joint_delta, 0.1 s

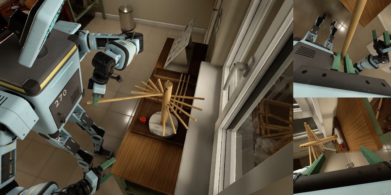R joints 4 41 5 116 -83 60 31, 404 -249 958, 42 83 -37, -17 -33 -93, 110. L joints 102 17 -70 116 109 -87 126, 272 -33 1148, -26 -30 -92, 42 -89 17, 12. Torso joints 495. Base. Camera 642 -460 1815, -17 60 -78, 96 27 -1

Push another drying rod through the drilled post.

L498507501490501493484488 B500500500
